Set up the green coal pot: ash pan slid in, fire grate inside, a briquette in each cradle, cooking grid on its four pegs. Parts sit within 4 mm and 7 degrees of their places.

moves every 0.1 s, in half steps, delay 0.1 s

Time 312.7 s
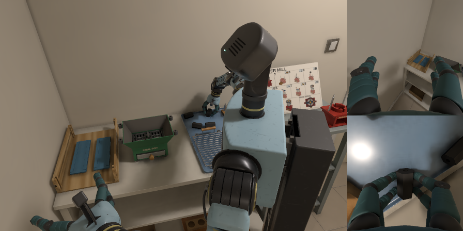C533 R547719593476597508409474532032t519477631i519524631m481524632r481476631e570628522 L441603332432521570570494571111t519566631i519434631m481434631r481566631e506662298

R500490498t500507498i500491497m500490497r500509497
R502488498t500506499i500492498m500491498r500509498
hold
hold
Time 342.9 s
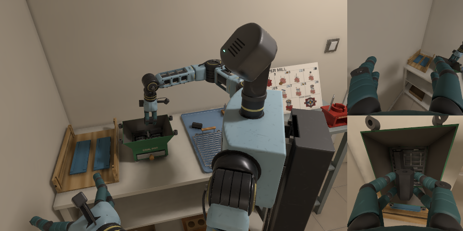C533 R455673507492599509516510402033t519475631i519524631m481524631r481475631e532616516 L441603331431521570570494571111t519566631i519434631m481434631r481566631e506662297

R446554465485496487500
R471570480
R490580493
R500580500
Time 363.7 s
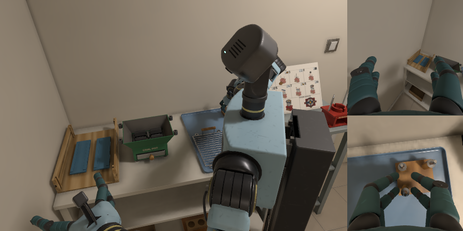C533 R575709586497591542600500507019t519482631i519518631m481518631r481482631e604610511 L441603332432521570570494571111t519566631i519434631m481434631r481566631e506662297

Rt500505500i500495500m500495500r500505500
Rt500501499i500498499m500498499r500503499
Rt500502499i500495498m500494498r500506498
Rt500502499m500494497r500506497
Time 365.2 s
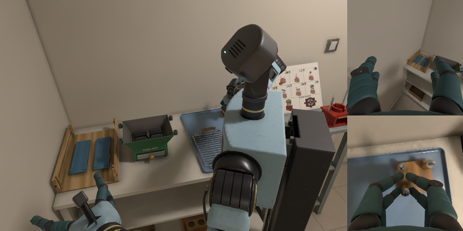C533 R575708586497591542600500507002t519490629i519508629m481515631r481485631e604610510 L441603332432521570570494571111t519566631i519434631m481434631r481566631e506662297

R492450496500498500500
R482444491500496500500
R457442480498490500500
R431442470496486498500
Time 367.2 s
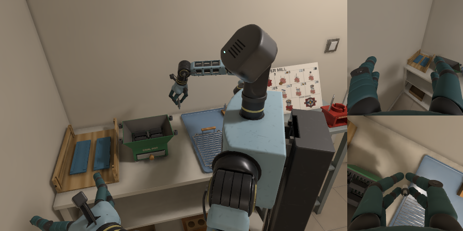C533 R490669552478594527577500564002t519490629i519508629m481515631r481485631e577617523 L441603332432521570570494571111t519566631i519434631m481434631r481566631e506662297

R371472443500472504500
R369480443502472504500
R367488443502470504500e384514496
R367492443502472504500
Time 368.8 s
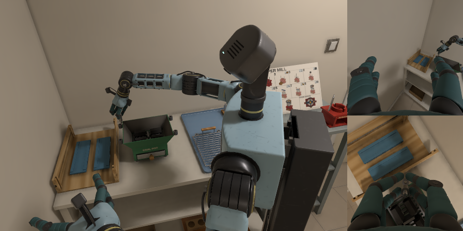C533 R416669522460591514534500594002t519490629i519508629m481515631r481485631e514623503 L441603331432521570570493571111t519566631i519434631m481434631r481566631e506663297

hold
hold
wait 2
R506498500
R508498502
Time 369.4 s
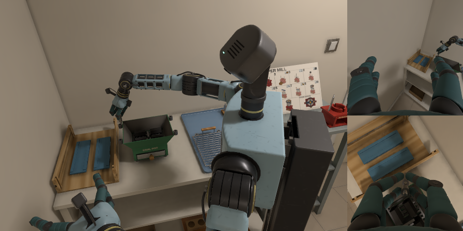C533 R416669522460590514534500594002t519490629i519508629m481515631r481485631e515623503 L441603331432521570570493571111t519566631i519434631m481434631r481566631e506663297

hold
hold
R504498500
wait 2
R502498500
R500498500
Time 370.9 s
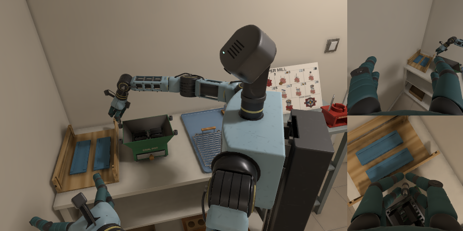C533 R414672523460590515534500594002t519490629i519508629m481515631r481485631e512623500 L441603331432521570570493571111t519566631i519434631m481434631r481566631e506663297

R504516500
R504512500
hold
hold
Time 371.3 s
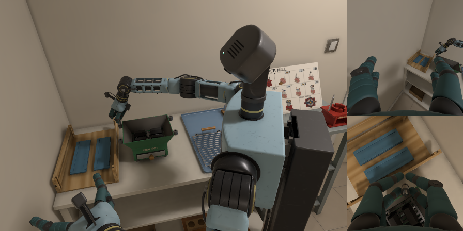C533 R414675523460590515534499594002t519490629i519508629m481515631r481485631e512625499 L441603331432521570570493571111t519566631i519434631m481434631r481566631e506663297

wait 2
Rt500498500i500501500m500495498r500505498
Rt500491501i500509501m500502499r500498499
Rt500484502i500517503m500510500r500490500
Rt500484501i500518502m500512500r500488500
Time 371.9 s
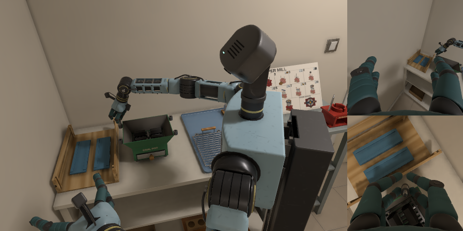C533 R414675523460590515534499594017t519482631i519516630m481518631r481482631e512625499 L441603331432521570570493571111t519566631i519434631m481434631r481566631e506663297

Rm500511500r500489500
Rm500506500r500494500
Rt500499500
hold
hold
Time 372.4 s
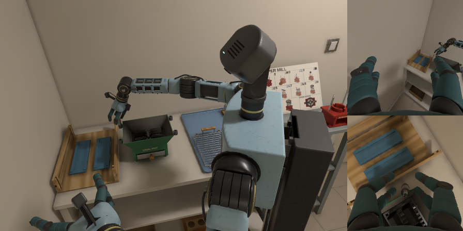C533 R414675523460590515534499594040t519472631i519528631m481528631r481472631e512625499 L441603331432521570570493571111t519566631i519434631m481434631r481566631e506663297

hold
R504492500
R504482500
R504466500
R504450498
R510438501
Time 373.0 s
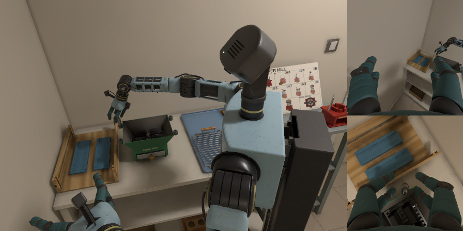C533 R414670523460590515534499594040t519472631i519528631m481528631r481472631e512623500 L441603331432521570570493571111t519566631i519434631m481434631r481566631e506663297

R518432505500502500500t500505500i500495500m500495500r500505500
R543442516500508500500
R571456526500514498500t500505500i500495500r500505500
R602482537500520498500t500503499i500494499m500495499r500506499
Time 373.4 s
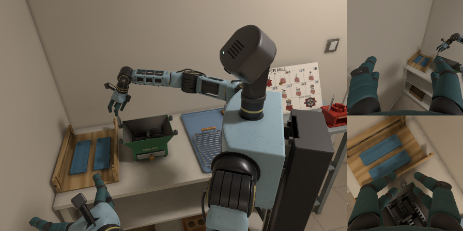C533 R419661524460590517537499593031t519477631i519524631m481524631r481477631e517620506 L441603331432521570570493571111t519566631i519434631m481434631r481566631e506663297

R624502546500524496500t500511496i500482494m500483494r500518494
R636518551500526496500t500504500i500494499m500494499r500506499
R640524551500526496500t500498501i500504501m500503501r500496501
R642528549500526496500t500494502i500509503m500508503r500491503
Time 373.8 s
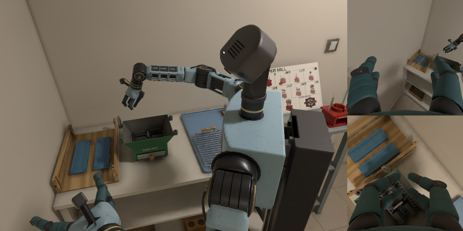C533 R440662532464591523550498587018t519482630i519516629m481516629r481485629e536621518 L441603331432521570570494571111t519566631i519434631m481434631r481566631e506663297

R640530549500526496500t500496501
R640530549500526496500
R640530551500526496500
R640530551500526498500
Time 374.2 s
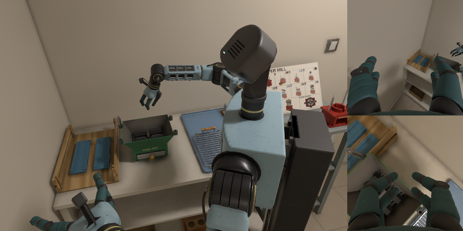C533 R462667541469591528562497579028t519478631i519522631m481521631r481479631e556621523 L441603331432521570570493571111t519566631i519434631m481434631r481566631e506663297

R640530551502526498500
R640530549502526498500
R640528549500528498500
R640528549500528498500
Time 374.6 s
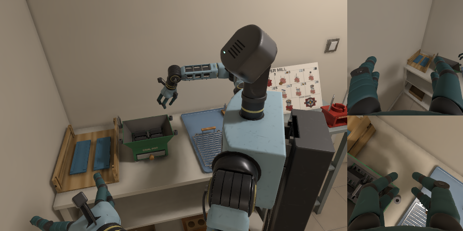C533 R485672549474591533573496569028t519478631i519522631m481522631r481479631e575618523 L441603331432521570570494571111t519566631i519434631m481434631r481566631e506663297

R638528549500526500500
R638528549500526500500
R638528549500526500500
R638528549500526500500e580472460
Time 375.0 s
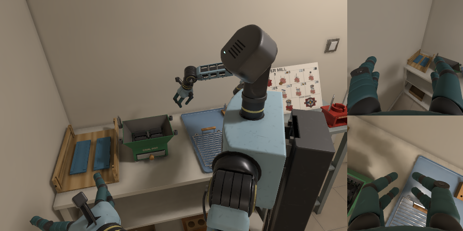C533 R507677558479590537582496557028t519478631i519522631m481522631r481479631e592612518 L441603331432521570570494571111t519566631i519434631m481434631r481566631e506663297

R638526549500526500500
R636526549500524500500
R638528549498524500500
R638528549498526502500
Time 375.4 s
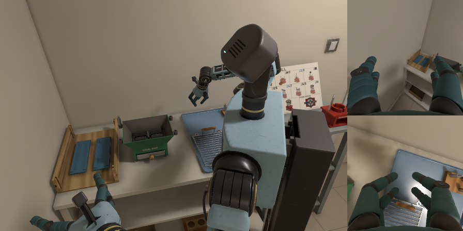C533 R530681566484590539589497545028t519478631i519522631m481522631r481479631e603607511 L441603331432521570570494571111t519566631i519434631m481434631r481566631e506662297

R638526549500526502500
R636526549500526502500e540490464
R638526549500526500500
R636528549500526502500
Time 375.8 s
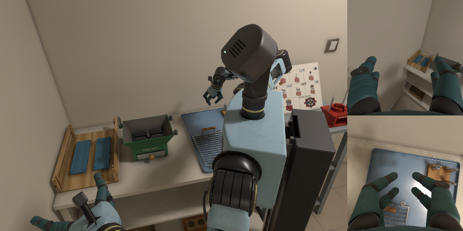C533 R553686574488591541595498531028t519478631i519522631m481522631r481479631e610605505 L441603331432521570570494571111t519566631i519434631m481434631r481566631e506662297

R636528551500526502500
R636526551500524502500
R634526549500524500500
R622530544500522500500e508518494
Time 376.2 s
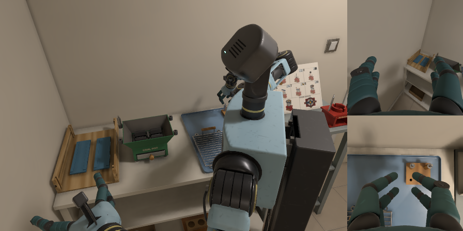C533 R575691583493591541598500517028t519478631i519522631m481522631r481479631e613605502 L441603331432521570570494571111t519566631i519434631m481434631r481566631e506662297

R606534538500520500500
R575534526500514500500
R545528514500510500500
R520518507
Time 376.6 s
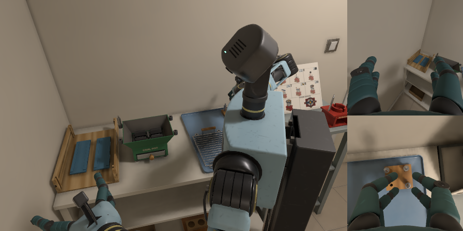C533 R589696588496591542600501508028t519478631i519522631m481522631r481479631e613609502 L442603332432521570570494571111t519566631i519434631m481434631r481566631e506662297

R508508502
hold
hold
hold
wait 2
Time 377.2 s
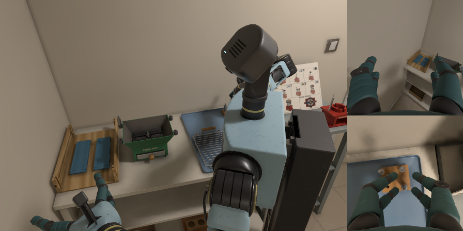C533 R590698589497591542600500507028t519478631i519522631m481522631r481479631e613609503 L442603332432521570570494571111t519566631i519434631m481434631r481566631e506662297

R496500498
hold
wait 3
R500504498
R500512498
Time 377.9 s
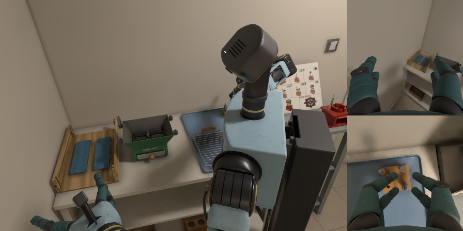C533 R590698588497591542600500507028t519478631i519522631m481522631r481479631e612609503 L441603332432521570570494571111t519566631i519434631m481434631r481566631e506662297

R500526498
R500538500
R500546500
R500548500
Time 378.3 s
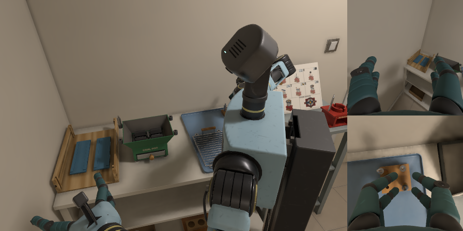C533 R590702588497591542600500507028t519478631i519522631m481522631r481479631e611611505 L441603331432521570570494571111t519566631i519434631m481434631r481566631e506662297

R500540500
R500528498
R500516498
R500506498
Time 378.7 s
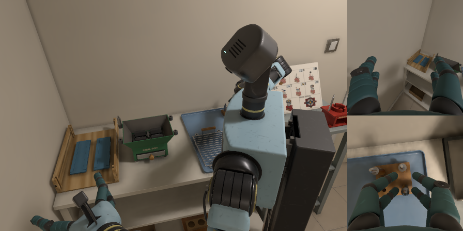C533 R590709589497591542600500507028t519478631i519522631m481522631r481479631e608613507 L441603332432521570570494571111t519566631i519434631m481434631r481566631e506662297

hold
hold
Rt500506500i500495500m500495500r500505500
Rt500510500
Rt500505500i500495500r500505500
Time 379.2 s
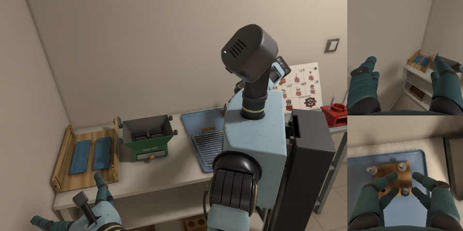C533 R590709589497591542600500507023t519481631i519520631m481520631r481480631e608613507 L441603332432521570570494571111t519566631i519434631m481434631r481566631e506662297

Rt500505500i500495500m500495500r500505500
Ri500495500m500495500r500505500
Rt500501500i500498500m500498500r500502500
Rt500502499i500496498m500495498r500505498
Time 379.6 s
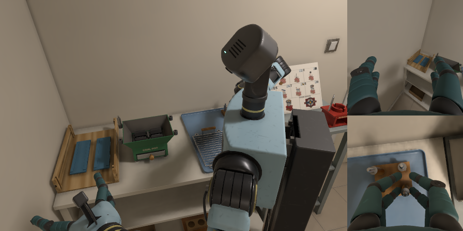C533 R590709589497591542600500507011t519487631i519514631m481516631r481484632e608613507 L441603332432521570570494571111t519566631i519434631m481434631r481566631e506662297

Rt500503498i500495498m500494497r500507497
Ri500496498
R500494498
R500488498
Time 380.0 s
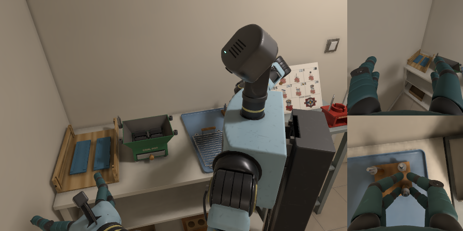C533 R590709589497591542600500507004t519490629i519510629m481516631r481485631e608613507 L441603332432521570570494571111t519566631i519434631m481434631r481566631e506662297

R500476498m500494498e513494487
R498464498e515492487
R492450496500498500500e519486481
R483444489500496500500
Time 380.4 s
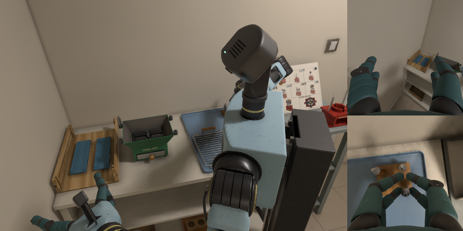C533 R589704588497591542600500507003t519490629i519510629m481516631r481485631e610611505 L441603332432521570570494571111t519566631i519434631m481434631r481566631e506662297

R461442474498492500500
R438444461498488500500
R415448446496482498500
R395452435496478498500e507476488
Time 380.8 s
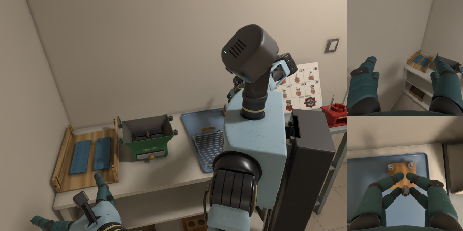C533 R581695583495591541599500513003t519490629i519510629m481516631r481485631e613606502 L442603332431521570570494571111t519566631i519434631m481434631r481566631e506662297

R384456428496476498500
R380458426496476500500
R378458426496476500500
R378458426496476500500
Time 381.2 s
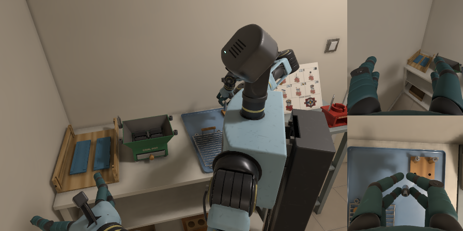C533 R561688572491592538597499526003t519490629i519510629m481516631r481485631e613603501 L441603332431521570570494571111t519566631i519434631m481434631r481566631e506662297

R378458426496476500500e483504517
R378458426496476500500e481510521
R378458426496474500500e477514527
R378458426496474500500e466516534
